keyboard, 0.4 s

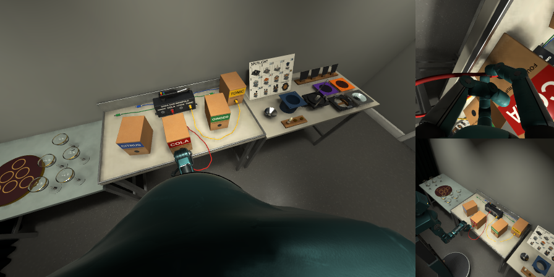R -151 810 364, -22 74 64, -24 -68 69, 18, tips 0 29 105, 8 5 150, -11 7 152. Base. Camera 1706, 0 86 52, 100 0 0

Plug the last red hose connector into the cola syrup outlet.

> d3 f2 s6 x14 thumb 0 0 -1
